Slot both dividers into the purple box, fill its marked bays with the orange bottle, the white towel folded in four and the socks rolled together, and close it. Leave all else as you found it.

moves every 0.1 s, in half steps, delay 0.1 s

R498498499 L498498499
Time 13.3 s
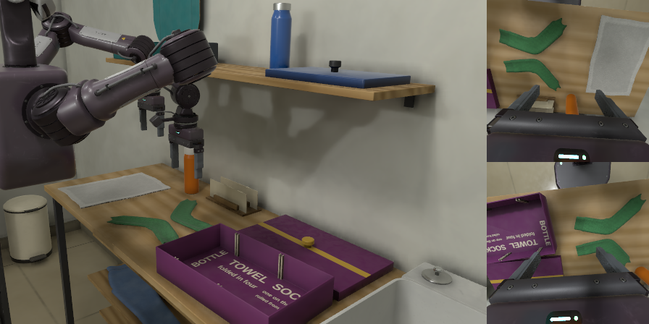C516 R460592546500600500437500578110e470509474 L421582626500600500437500578110e347497628

L497500497
L495508496500506500500
L494520492498514499500e505518512
L490534490497520500500e503532521
L486548486497528500500e501542527
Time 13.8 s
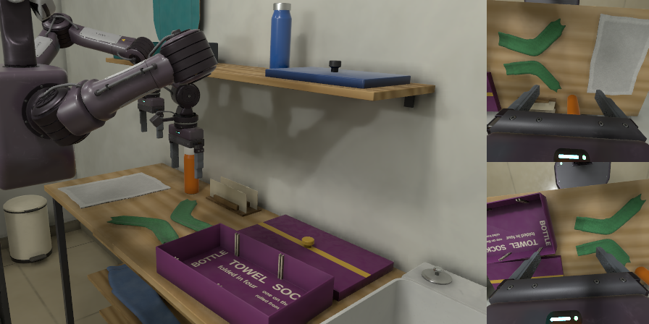C516 R460592546500600500437500578110e470508474 L420584625500600499441500581110e347498629

L483558483496536499500e497550532
L478564479495540496500e492560535
L475568477497546495500e486568535
L471570476498550493500e480574533
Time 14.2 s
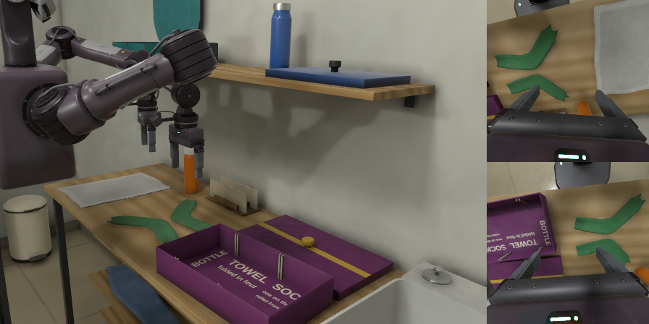C516 R460592546500600500437500578110e470508474 L417597622500600496463503593110e345509636

L466570475498550493500e475578531
L462568477499550492500e468580526
L458564481502552488500e458580520
L456558484505550488500e453576513
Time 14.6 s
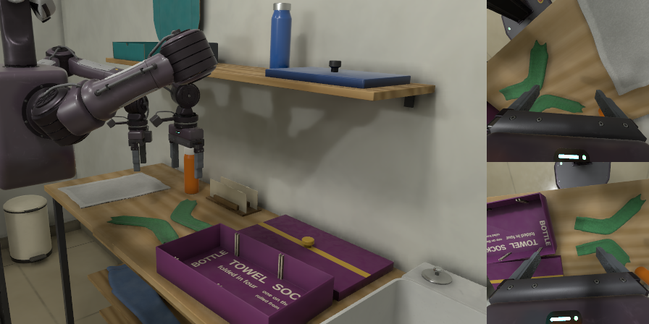C516 R460592546500600500437500578110e470508474 L410612617504600494501506600110e339526642

L452552489508548491500e452568507
L451546493512546492500e451560503
Re501504506 L452540499514542493500e447554498
L452532502515538494500e448544494
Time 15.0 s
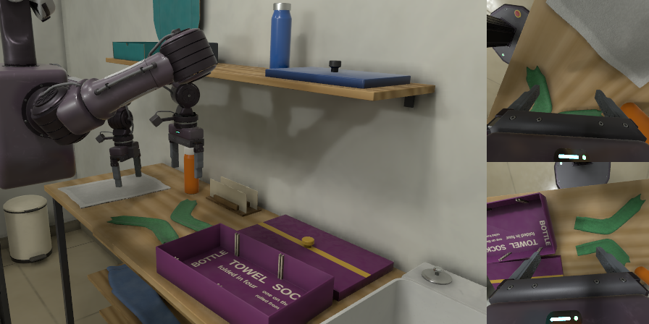C516 R460592546500600500437500578110e470508474 L400624614510600497538499592110e328541644

L454524506515536497500e452534492
L456520506514532499500e455524492
L462514505513526500500e462518492
L469510506513520500500e472514493
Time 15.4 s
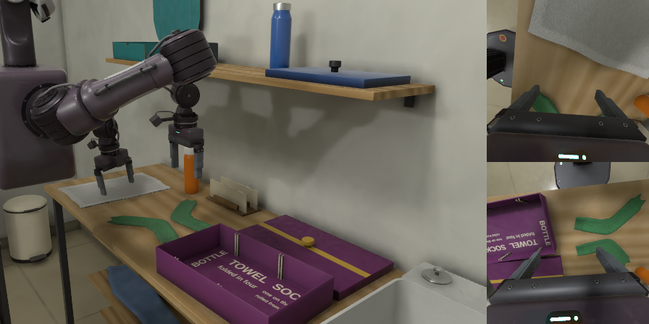C516 R460592546500600500437500578110e470509474 L390630616513599505562488578110e316548642

L476506504510514500500e482510493
L485502503506508499500e487506494
L492500501503504500500
hold
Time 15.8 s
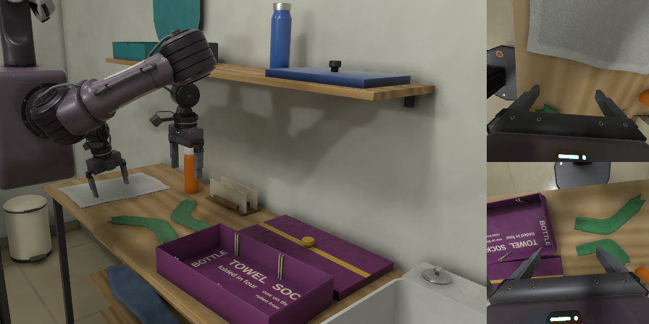C516 R460592546500600500437500578110e470509474 L385632617514598511570483569110e311551641

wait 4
L500498497
hold
L500498497
hold
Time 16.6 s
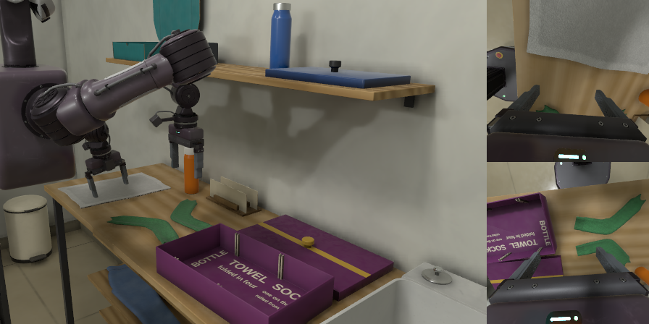C516 R460592546500600500437500578110e470509474 L385632617514598511571483569110e311551641

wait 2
R498490499e500490503 L498490499e504492501
R498476499e500476503 L498474499e504478501
R500462497e500464503 L498460496e504466501
R498452496e499458502 L498450496e504460501
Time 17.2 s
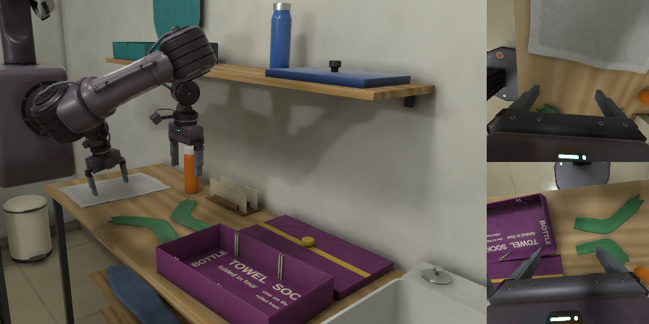C516 R460589546500600500437500578110e470506474 L385629617514598511571483569110e311548641

R497450497e499458502 L500452497e504460501
R498458499e500462503 L500458500e504462501
R500464497e502464504 L498464499e504464501
R500462497e502462504 L498462499e504464501
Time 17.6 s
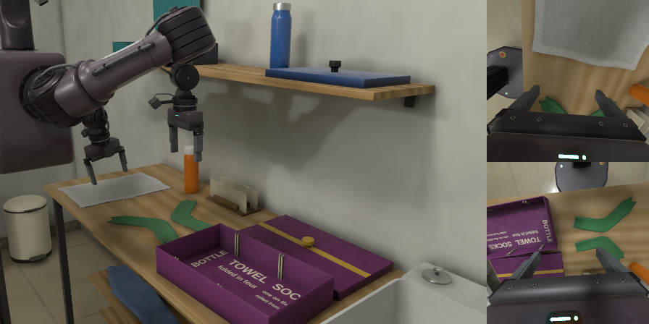C516 R460579546500600500437500578110e469497474 L385619617514598511571482569110e311539641

R498460499e502462504 L498460499e504462501
R498460499e502462504 L498460499e504462501
R498462496e502462504 L498462499e504462501
R500460497e500460503 L498460499e504462501
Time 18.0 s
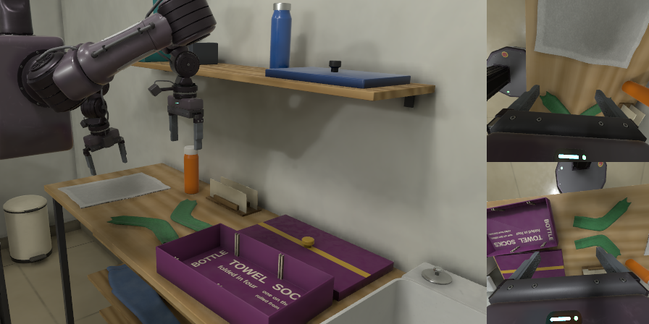C516 R460571546500600500437500578110e469489474 L385611617514598511571483569110e311531641

R500466497e502464504 L500464497e504464501
R498476499e503468505 L500476497e504470501
hold
hold
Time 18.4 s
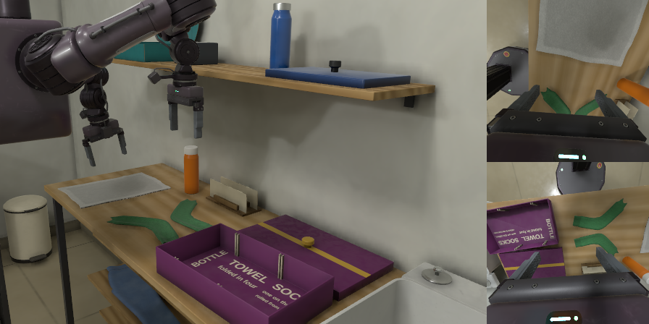C516 R460564546500600500437500578110e470481474 L385604617514598511571483569110e311523641

hold
L498496499
hold
R498502496501496498460
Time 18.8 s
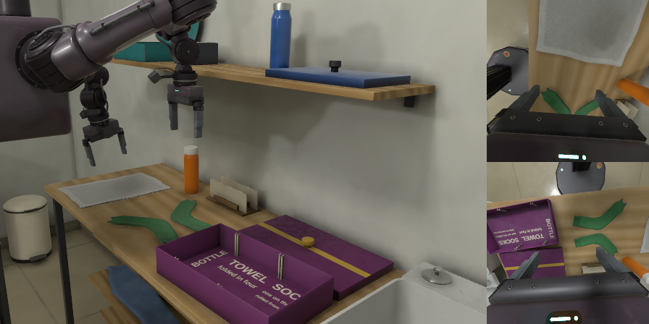C516 R460564546500600500437500578110e470480474 L385604617514598511571483569110e311522641

R502514494501488496460e496492505
R508532491499476492460e495488509
R512550489497460487500e501498514
R516566487497450485460e509512515
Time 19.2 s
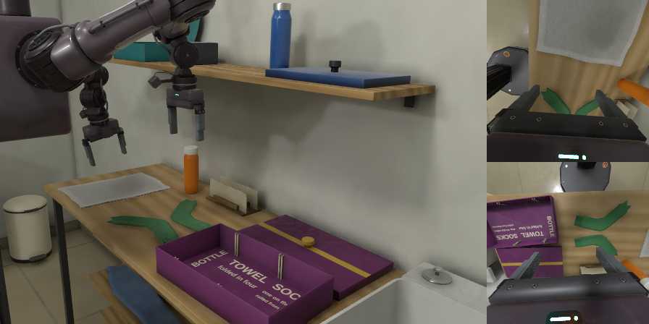C516 R461567545503600500430502571107e469479474 L385604617514598511571482569110e310522641

R518576484500442482460e514526509
R518580484501438480460e516536506
R518582484498438480466e519544505
R520580485498438480500e522562492
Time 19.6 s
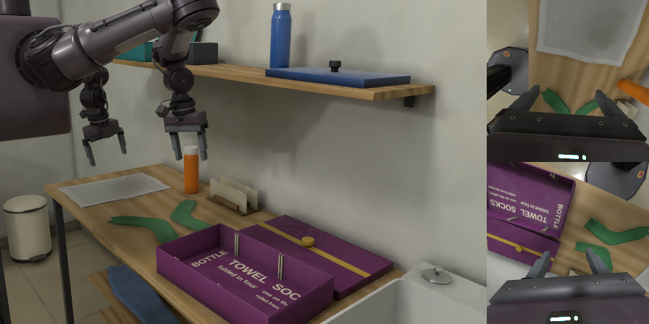C516 R465584542516599502408514536068e472484476 L385604617514598511571483569110e311522641

R519580487499436479500e522580477
R519580487499436479500e518592463
R517580486498438480500e508586455
R516580487500438482500e499578445
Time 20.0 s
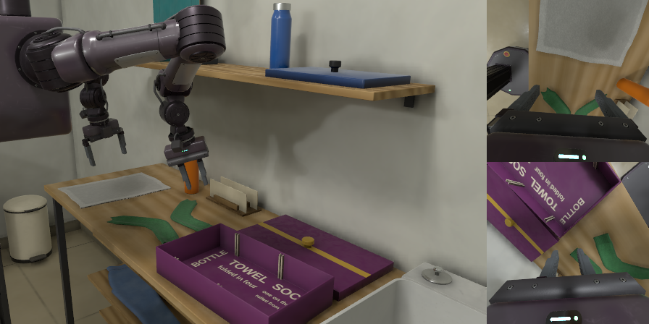C516 R469602540527596511405528489036e476500472 L385604617514598511571483569110e310522641

R516574490500442482500e491570441
R513562490501450483500e486556442
R509544492500462487500e486538457
R508526494499476492500
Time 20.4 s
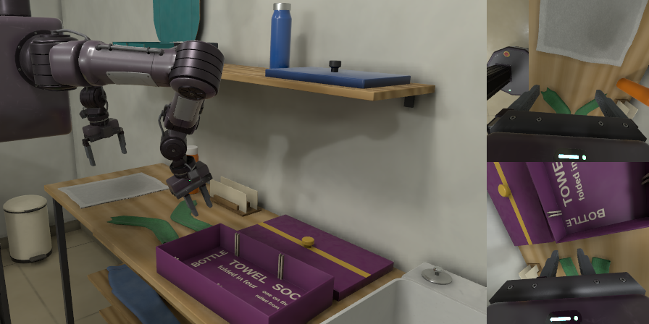C516 R472619537532592523423540451036e475515460 L385604617514598511571483569110e310522641

R504510498501490496500
hold
R499498502
hold
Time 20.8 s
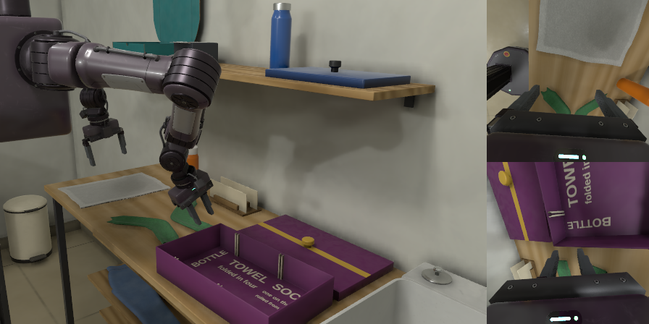C516 R473623537533591526430542443036e473518457 L385604617514598511571483569110e311522641

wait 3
R496498499
hold
R498498499
hold
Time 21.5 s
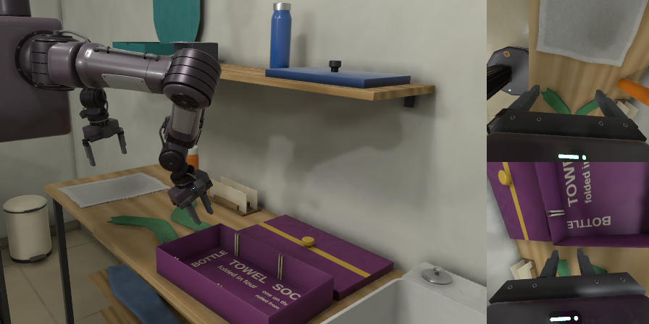C516 R473622537533591527430542443036e473518457 L385604617514598511571483569110e311522641

hold
B501504500
B504513500
B508525500
B512536500
